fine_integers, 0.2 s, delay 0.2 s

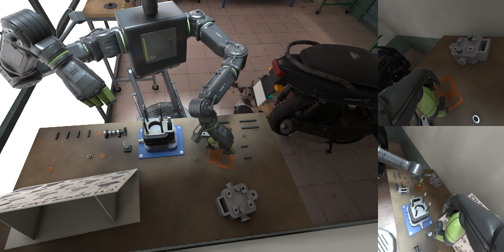R 406 -271 1098, -10 24 -97, 94 35 -1, 11, tips 18 28 106, 17 66 108, 6 44 74, -10 40 66, -22 39 60. L 616 30 856, 4 -8 -100, -71 -70 2, 17, tips 17 -25 106, 17 -70 108, 6 -44 74, -10 -40 66, -21 -39 60. Base. Camera 829 -229 1498, -48 27 -83, 44 90 3
40630,-27140,109796,-16683,-23914,-2061,1141,1755,2837,10603,1737,6592,10787,633,4365,7435,-996,4045,6575,-2157,3898,5971,61622,2992,85587,28492,-11859,1088,1679,1667,-2484,10603,1691,-6964,10761,637,-4361,7437,-977,-4007,6605,-2114,-3930,5986,0,0,0

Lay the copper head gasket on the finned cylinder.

40627,-27148,109780,-16682,-23912,-2064,1147,1778,2863,10612,1736,6578,10779,629,4376,7398,-999,4051,6578,-2118,3908,5919,61888,3076,83100,29584,-10528,1008,1691,1661,-2422,10575,1677,-6925,10705,560,-4378,7393,-982,-4015,6586,-2086,-3886,5965,0,-10,0
